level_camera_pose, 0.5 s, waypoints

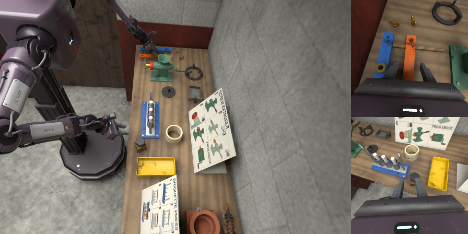R -143 946 520, 65 71 28, 40 0 -92, 31. L -13 1110 1303, 62 79 6, 10 0 -100, 58. Base. Camera 1162, 10 83 54, 99 -12 0
R464736380565571528540500408031 L497777576562579506510500400058 B500500500

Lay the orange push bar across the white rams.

L498784576562579506509500400018
